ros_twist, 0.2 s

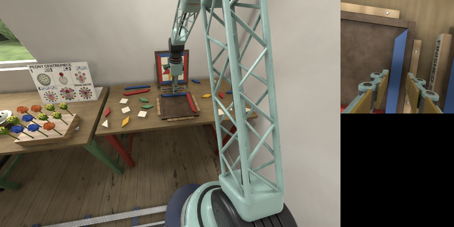R 834 58 73, 1 0 -100, 100 0 1, 40. Base. Camera 58 199 653, 66 -9 -75, -13 -99 0

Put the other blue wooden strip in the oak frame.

twist: {linear: {x: 0.071, y: 0.170, z: 0.029}, angular: {x: 0.00, y: 0.00, z: 0.00}}
gripper: {position: 0.040}
cmd_vel: {linear: {x: 0.000, y: 0.000}, angular: {z: 0.00}}
